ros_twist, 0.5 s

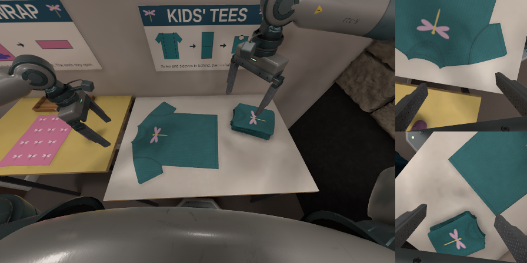R 489 -139 339, 0 0 -100, 76 65 0, 128. L 412 398 215, -2 -14 -99, -91 -41 8, 128. Base. Head 3 56. Camera 126 5 667, 56 3 -83, 5 -100 0

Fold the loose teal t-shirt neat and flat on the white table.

right_twist: {linear: {x: 0.000, y: 0.000, z: 0.000}, angular: {x: 0.00, y: 0.00, z: 0.00}}
right_gripper: {position: 0.128}
left_twist: {linear: {x: 0.029, y: -0.036, z: -0.011}, angular: {x: 0.14, y: -0.05, z: -0.47}}
left_gripper: {position: 0.128}
cmd_vel: {linear: {x: 0.000, y: 0.000}, angular: {z: 0.000}}
head: {pan: 0.00, tilt: 0.00}
